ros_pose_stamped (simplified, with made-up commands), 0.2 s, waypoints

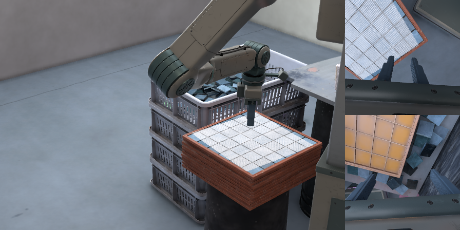R 684 -464 176, 0 0 -100, 0 -100 0, 110. L 263 382 136, 0 0 -100, -92 -38 0, 33. Camera -1215 -130 947, 79 41 -46, 47 -88 0
right_pose: {position: {x: 0.6842, y: -0.4642, z: 0.1763}, orientation: {x: 1.000, y: 0.000, z: -0.001, w: 0.000}}
right_gripper: {position: 0.1100}
left_pose: {position: {x: 0.2632, y: 0.3824, z: 0.1364}, orientation: {x: 0.832, y: -0.555, z: 0.000, w: 0.000}}
left_gripper: {position: 0.0330}

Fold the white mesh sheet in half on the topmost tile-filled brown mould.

right_pose: {position: {x: 0.6845, y: -0.4640, z: 0.1761}, orientation: {x: 1.000, y: 0.000, z: -0.001, w: 0.000}}
left_pose: {position: {x: 0.2536, y: 0.3775, z: 0.1360}, orientation: {x: 0.802, y: -0.597, z: 0.000, w: 0.000}}
